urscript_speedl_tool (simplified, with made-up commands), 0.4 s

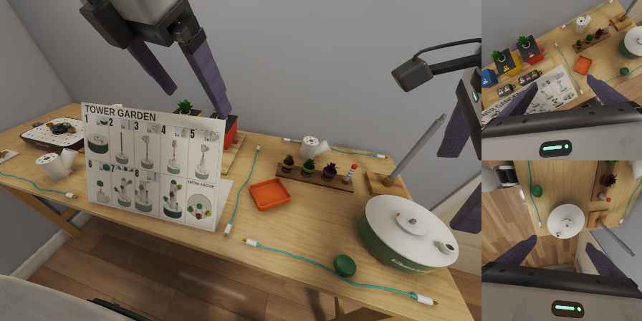R 333 206 177, 39 92 1, 45 -20 87, 128. L -83 125 308, 24 88 40, 81 5 -59, 128. Base. Head 17 42. Camera 470, 0 67 74, 100 0 0

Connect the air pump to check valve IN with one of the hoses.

right: speedl(in_tool([0.000, 0.000, 0.000, 0.00, 0.00, 0.00]), a=5)
right: rq_move(0)
left: speedl(in_tool([0.000, 0.000, 0.000, 0.00, 0.00, 0.00]), a=5)
left: rq_move(0)
set_base([0.255, 0.000, 0.007])
set_head([0.00, 0.00])
